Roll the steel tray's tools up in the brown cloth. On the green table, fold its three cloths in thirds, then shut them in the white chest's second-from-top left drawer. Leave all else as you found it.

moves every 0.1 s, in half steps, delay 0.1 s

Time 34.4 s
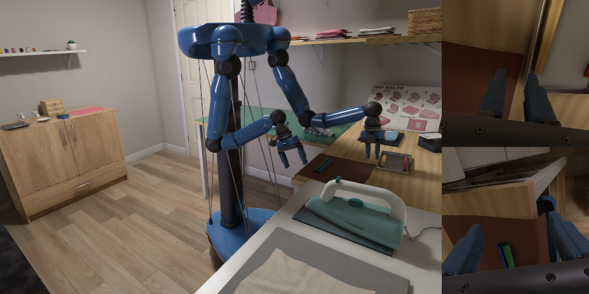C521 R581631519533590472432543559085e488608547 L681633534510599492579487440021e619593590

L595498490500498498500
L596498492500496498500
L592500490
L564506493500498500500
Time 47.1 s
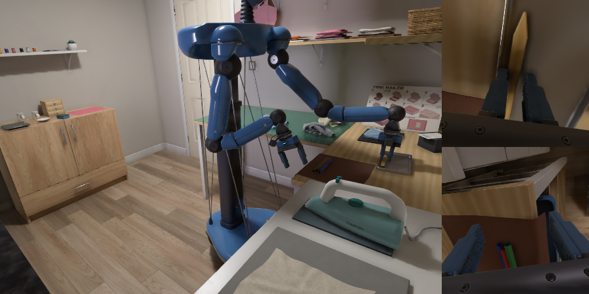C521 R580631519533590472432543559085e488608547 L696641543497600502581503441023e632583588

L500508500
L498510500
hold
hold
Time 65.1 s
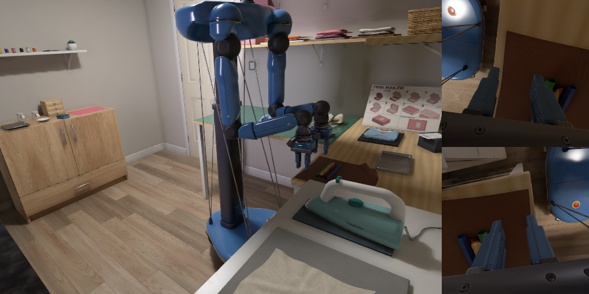C521 R588634519504600497424505565030e510590544 L622634558504600496576495435038e578590627

R501510508 L496510498
R501518514 L492518497502500502500
R501520514502500502500 L489520495
R501520514502500502497 L489520495502500502500
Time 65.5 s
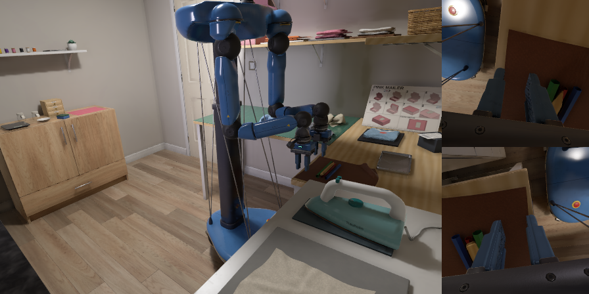C521 R588637521504600497424505565030e510590544 L620637558503600497576496435029e578590627

R504520516502500502500 L491520495
R501520514 L492520497500500502500
R501516508 L496516498
R500516502 L498514500
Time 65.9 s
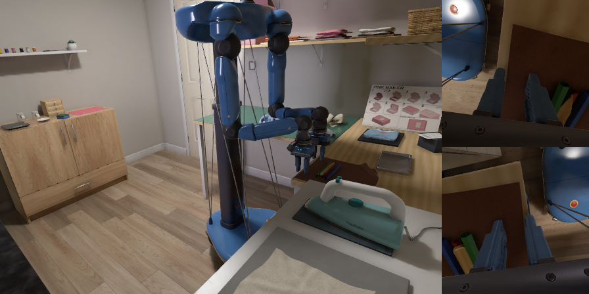C521 R589641523503600498424503565027e510590544 L619641557502600498576497435029e578590627

R500514500 L500514500
R500512500 L500512500
L500506500
hold
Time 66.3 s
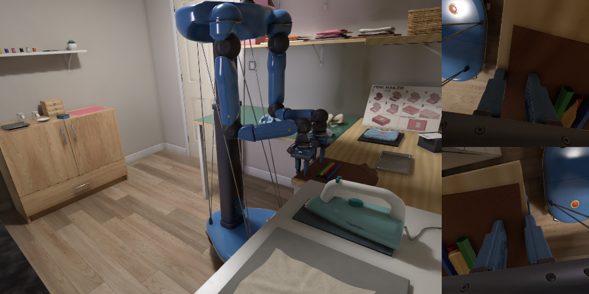C521 R589644523503600498424503565027e510590544 L618644557502600498576497435029e578590627

hold
R498504500500500502495 L500502500500500500493
hold
hold
hold
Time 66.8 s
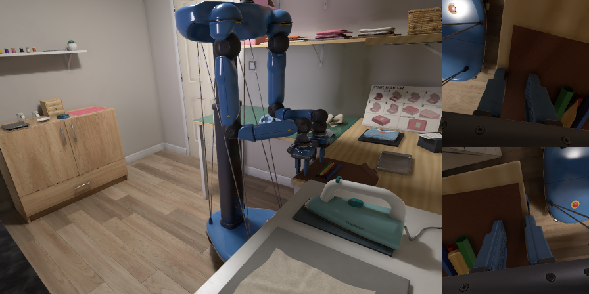C521 R589644523503600498424503565023e510590544 L619644557502600498576497435022e578590628

hold
hold
R498504500500500500494 L500502500502500500495
hold
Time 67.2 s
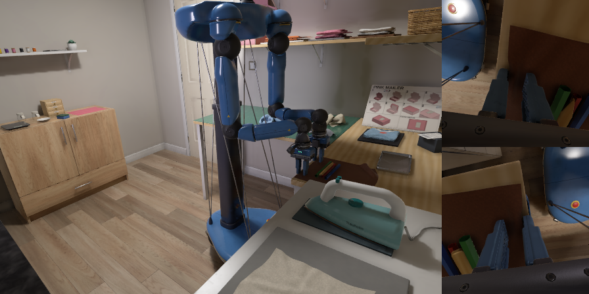C521 R589644523503600498424504565017e510590544 L619644557502600498576497435018e578590628

L500502500500500502497
R498504500
hold
hold
R498504500502500502494 L498504502500500500497
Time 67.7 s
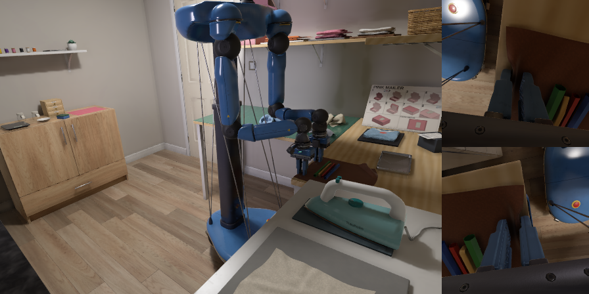C521 R589644523503600498424504565017e509590544 L619644557502600498576497435015e578590627

hold
L498504502502500500497
hold
L500504502500500502503
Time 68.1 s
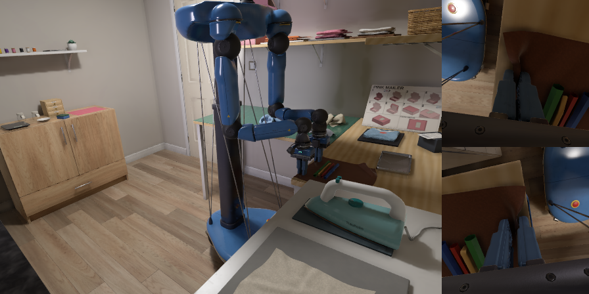C521 R589644523503600498424503565011e510590544 L619644557503600498576497435008e578590627

hold
hold
R498504500500500502497 L498504500502500500497
R498504500500500502504
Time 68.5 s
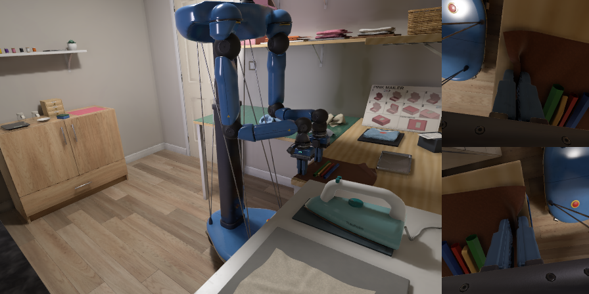C521 R589644523503600498424503565011e510590544 L619644557502600498576497435008e578590627

L500504500500500500497
hold
L500504502500500502497
L500504502500500500504
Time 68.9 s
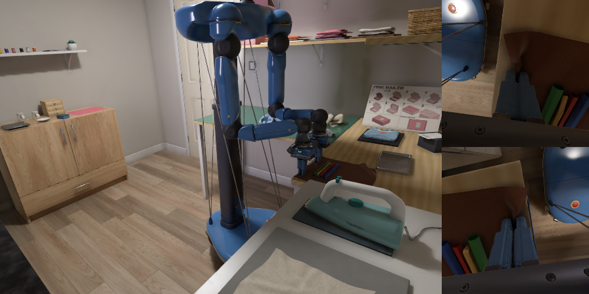C521 R589644523503600498424503565006e510590544 L618644557502600498576497435003e578590627

R498504500500500500490
R498504500500500500509
hold
hold
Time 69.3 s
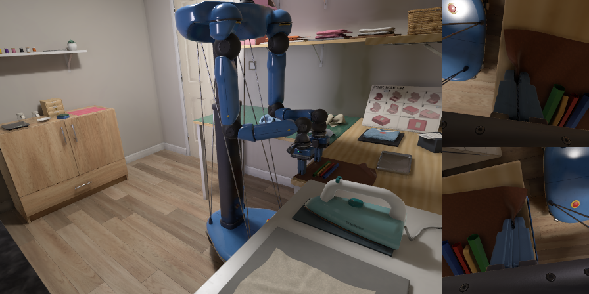C521 R589644523503600498424504565003e510590544 L618644557503600498576496435005e578590628

hold
L500504500
R502500500500500500500 L500500500
hold
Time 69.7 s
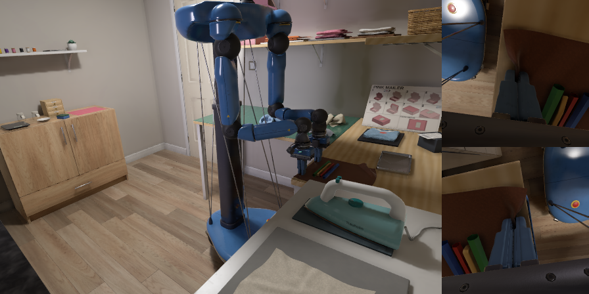C521 R589644524503600498424504565005e510590544 L618644557503600498576497435005e578590628

hold
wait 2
R498500500500500500495 L500500500500500500495
hold
hold
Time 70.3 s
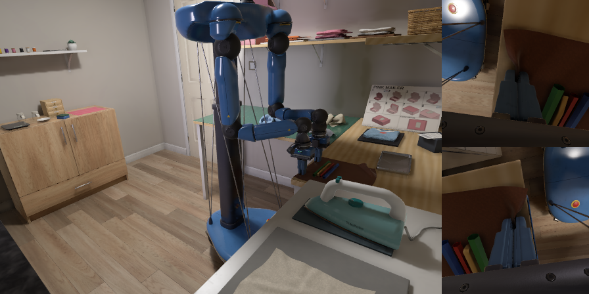C521 R589644523503600498424504565005e510590544 L618644557502600498576497435005e578590628

hold
R500500500
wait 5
L502500500
hold
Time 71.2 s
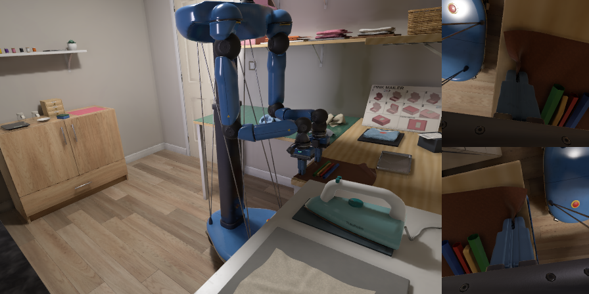C521 R589644523503600498424504565002e510590544 L618644557502600498576497435002e578590628

hold
hold
R502492498500500502500 L502492500
R506484497502500504500 L504484498502500502500
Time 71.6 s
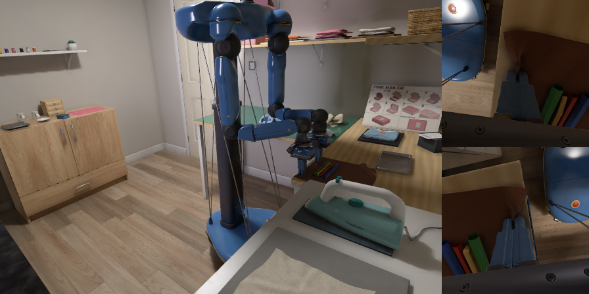C521 R589643523503600498424503565002e510590544 L619643557502600498576497435002e578590627

R508480497502498504500 L505480493502500504500
R508482495502498504500 L505482493502500504500
R507484493502500504500 L507482491502500504500
R509484493502500502500 L511484491
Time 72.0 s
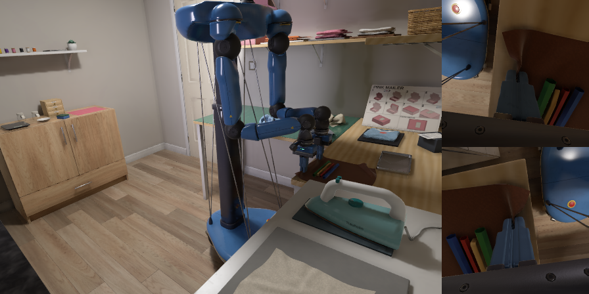C521 R590639522500600500424500565002e513590543 L620639556500600500576500435002e579590625

R511484491502500502500 L511484491502500502500
R511484491502500502500 L511484491502500502500
R511484491502500504500 L511486491502500502500
R513486491502500504500 L513486489502500502500
